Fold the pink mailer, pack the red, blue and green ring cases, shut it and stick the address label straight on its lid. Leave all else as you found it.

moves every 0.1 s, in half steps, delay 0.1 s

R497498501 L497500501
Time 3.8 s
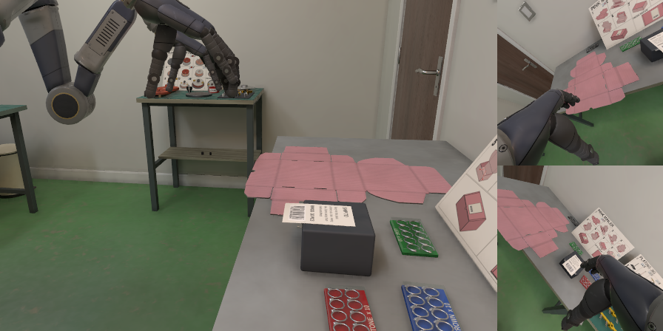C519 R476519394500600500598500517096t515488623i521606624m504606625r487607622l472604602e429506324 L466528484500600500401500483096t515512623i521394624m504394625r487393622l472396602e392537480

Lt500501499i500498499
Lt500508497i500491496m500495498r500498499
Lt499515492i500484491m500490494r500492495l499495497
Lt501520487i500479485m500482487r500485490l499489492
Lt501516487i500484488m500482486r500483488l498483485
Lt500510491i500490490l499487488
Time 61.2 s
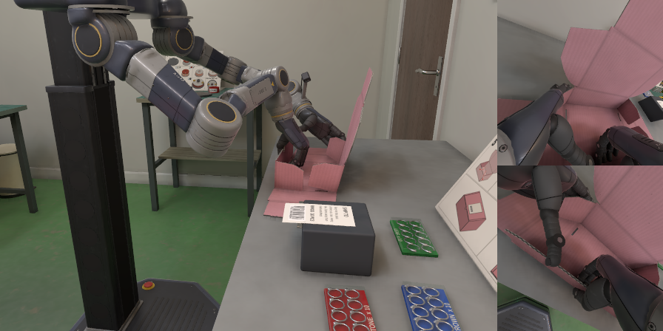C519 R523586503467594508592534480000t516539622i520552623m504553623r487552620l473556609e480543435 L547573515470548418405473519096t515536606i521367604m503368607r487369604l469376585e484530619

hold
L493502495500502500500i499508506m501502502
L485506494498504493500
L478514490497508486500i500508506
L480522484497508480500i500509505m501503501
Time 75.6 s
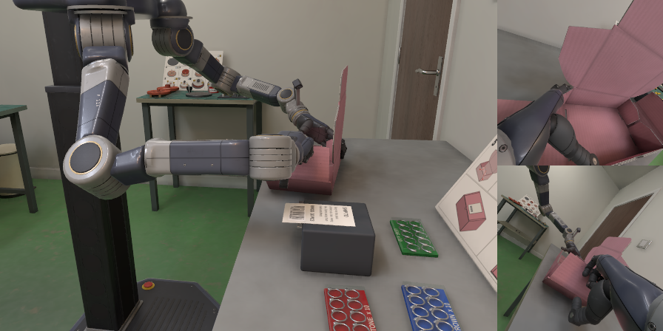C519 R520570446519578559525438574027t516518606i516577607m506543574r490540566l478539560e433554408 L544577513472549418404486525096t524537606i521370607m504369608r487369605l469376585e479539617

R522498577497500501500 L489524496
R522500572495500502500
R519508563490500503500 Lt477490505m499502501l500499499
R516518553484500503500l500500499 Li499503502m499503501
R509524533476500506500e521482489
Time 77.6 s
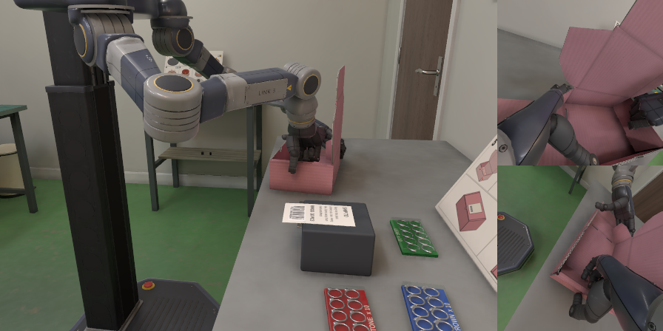C519 R526580466492596472529529591016t517525606i517568606m506544567r490541562l479540556e466528405 L544577514472549418404486525096t524537606i521370607m504369608r487369605l469375583e478539617

R497510490494500504500t500502500i500498500
R497510492494502504500t500503500i500497500 Li499505503m501505502
R497510492495502502500t501504500i501496500
R497510492495500502500t501505499i501496500m500499502
R497508492495500502500t501506498i501496499r499500499
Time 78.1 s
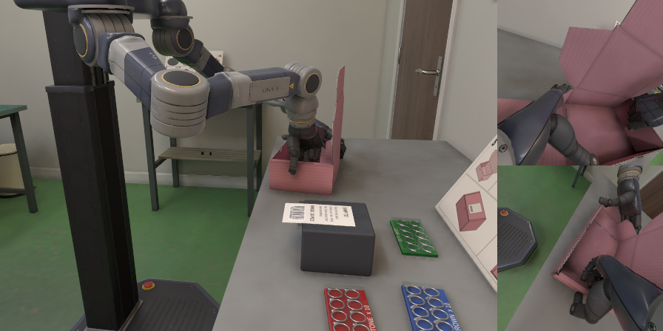C519 R526581466490594467529535589012t517527606i518565606m506544567r490541562l479540556e469526406 L544577514472549418404486524096t524537606i521370607m504370608r487369605l469375583e478539617

R497508492497500503500t501507498i500495499m500499501l500500499
R497504492494502504500t501508498i500495499r500500499 Lm500504502
R498500495492502505500t501509498i500495499r500500499e513484505 Li499504503
R498498495492502503500t501510497i501495498m500499500l500501499 Lt477489507
R498494495492500503500t501511496i501494498m500500499r500500498
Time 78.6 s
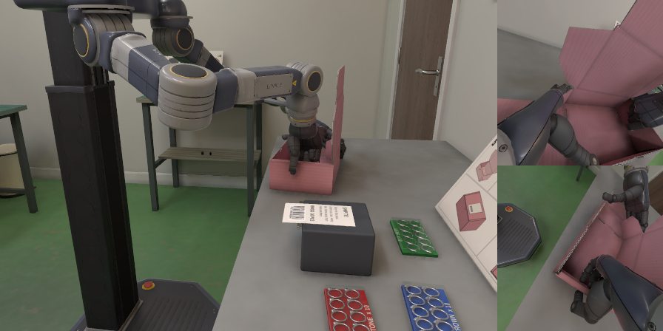C519 R525581465488591460528542587007t517530606i518560606m506544568r490541561l478540555e472523408 L544577514472549418404486524096t524537606i521370607m504370608r487369605l469375583e478539617

R499492497492500503500t502511495i501494498
R501492498493502502500t502512495i501494498l501500499
Rt501512494i501494498m500500498r500500499
Rt501513494i501493498
Rt501514492i501492497r500501499l500500499 Lt477489505m499504502
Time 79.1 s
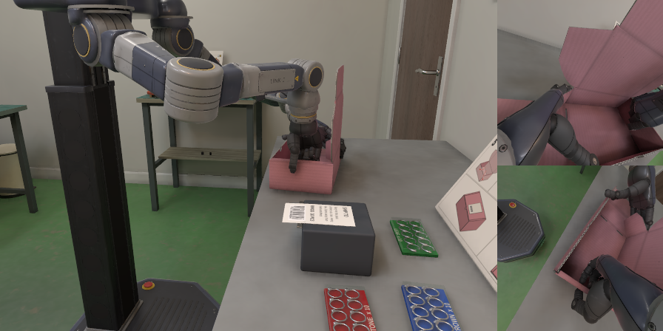C519 R525579464486588455527547584003t518534607i519558606m506545567r490541559l479541554e475521409 L544576514472549418404486525096t524537606i521370607m504370608r487369605l469375583e478539617

Ri502491496r500501499
R498500499502500501500t502515491m500499498r500501499
R498506499509500499500i502490495r500500499l500501499 Lt477489506
R498512499515500495500t502516490m500500498 Li498504502
R499516497519500494500
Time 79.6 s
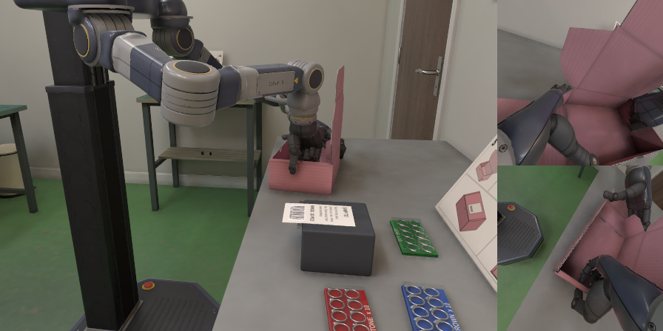C519 R525580464487591460528542586002t518534607i520557606m506545565r490542558l478541552e473522408 L544577514472549418404486524096t523537606i521371607m504370608r487369605l469375583e478539617

R497522497519500494500t501518489i500490495r499501499l500500499
R497528497519500494500t501517490i500492496
R498534495518502496500t501517491i502491495m500498500r500500499 Li499504502
R498534495504502501500 Lr501500500
R496532494489502507500
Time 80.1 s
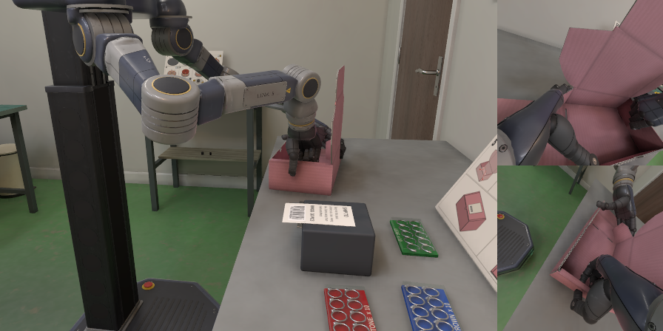C519 R526581466493596474529527592003t519532607i520553604m506547562r490544555l478542551e466528405 L544576514472549418404486525096t523537606i521370607m504370608r487369605l469375583e478539617

R496530494482504508500i501494497e522486510
R496528494482504508500 Lm501504502
R497526497489502507500i501493499
hold
R495522496 Lr499500500
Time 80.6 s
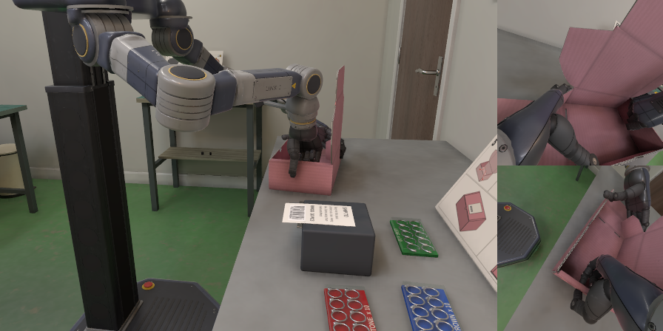C519 R526582465489592461528540587002t519532607i520553600m506545563r490544555l478542551e472524408 L544577514472549418404486525096t524537606i521370607m504369608r488369605l469375583e478539617

hold
R495524496 Li500503503
R495530496506500500500 Lt476489506m500504502
R495536496513500499500
R494540493520502497500i500495503 Li499504503
R494540493521502495500
